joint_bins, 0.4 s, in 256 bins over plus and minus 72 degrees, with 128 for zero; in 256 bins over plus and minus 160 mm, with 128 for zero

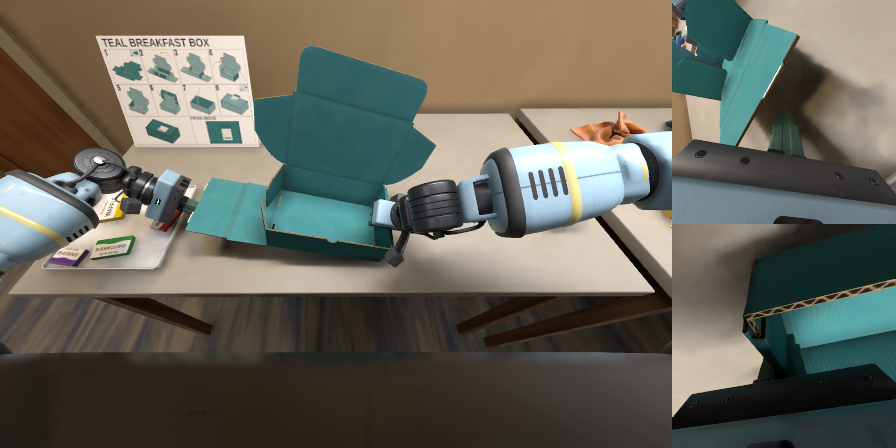R joints 128 35 -119 120 -130 55 -73, 512 -108 36, 47 19 -86, 4 97 24, 9. L joints 78 57 -53 81 -61 78 -153, 525 296 47, -4 -77 -64, -29 62 -73, 0. Torso joints 369. Base. Head 0 55. Camera 199 0 480, 57 0 -82, 0 -100 0

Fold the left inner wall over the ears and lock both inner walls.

133 109 125 121 140 147 125 0 131 129 128 135 126 127 136 0 129 128 128 128 128 128
